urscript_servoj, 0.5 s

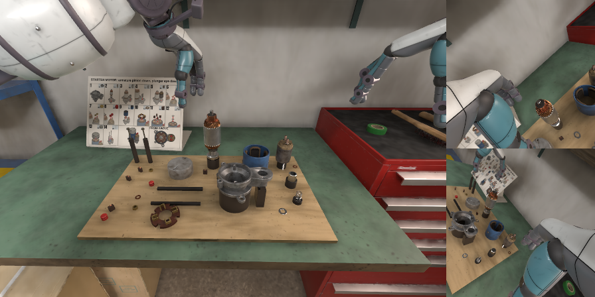R joints 20 115 34 115 114 -59 9, 633 -324 310, 1 -1 -100, 87 49 0, 119, tips 21 -14 152, 30 130 154, 6 130 155. L joints 132 40 -72 100 74 -87 45, 796 103 283, -1 0 -100, -97 23 1, 89, tips 22 -4 153, 30 -114 155, 6 -113 154. Torso joints 323. Base. Camera 256 2 436, 86 2 -52, 2 -100 0
servoj([0.3474, 2.0038, 0.6015, 2.0120, 1.9837, -1.0265, 0.1594]) # right
rq_move(0) # right
set_thumb([0.021, -0.014, 0.152]) # right
set_index([0.030, 0.130, 0.154]) # right
set_middle([0.006, 0.130, 0.155]) # right
servoj([2.3089, 0.7044, -1.2519, 1.7456, 1.2879, -1.5122, 0.7842]) # left
rq_move(65) # left
set_thumb([0.022, -0.004, 0.153]) # left
set_index([0.030, -0.114, 0.155]) # left
set_middle([0.006, -0.113, 0.154]) # left
set_torso([0.323])
set_base([0.000, 0.000, 0.0000])

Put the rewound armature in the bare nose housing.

servoj([0.2107, 2.0526, 0.7155, 2.0194, 2.1611, -0.9717, -0.1149]) # right
servoj([2.2132, 0.6267, -1.2961, 1.6905, 1.2165, -1.3752, 0.7176]) # left
rq_move(73) # left
set_thumb([0.022, -0.005, 0.154]) # left
set_index([0.030, -0.111, 0.154]) # left
set_middle([0.006, -0.111, 0.154]) # left
set_base([0.000, 0.000, 0.0001])
